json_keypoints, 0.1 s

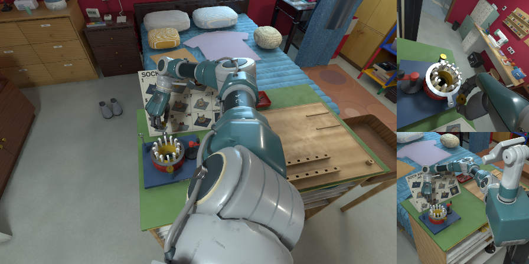R 399 -535 147, 1 0 -100, 15 99 0, 19, tips 15 30 124, 24 63 125, 6 64 125, -11 43 56, -22 42 51. Base. Head -70 50. Camera 78 -80 741, 22 -60 -77, -94 -34 0
{"arm": {"points": [398.0, -535.5, 266.7, 396.2, -554.4, 146.6, 402.1, -516.3, 146.7], "thumb": [14.8, 30.0, 124.3], "index": [23.6, 63.4, 124.7], "middle": [5.9, 63.6, 124.7], "ring": [-10.6, 42.6, 55.7], "little": [-22.0, 41.7, 51.0]}, "base": [0.0, 0.0, 0.000], "head": [-1.220, 0.873]}

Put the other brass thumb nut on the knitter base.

{"arm": {"points": [397.2, -535.5, 249.5, 396.3, -547.3, 129.5, 399.9, -523.9, 129.6], "thumb": [16.7, 45.6, 119.1], "index": [22.2, 54.7, 121.9], "middle": [5.5, 57.7, 121.9], "ring": [-10.8, 42.8, 55.2], "little": [-21.6, 41.8, 51.2]}}
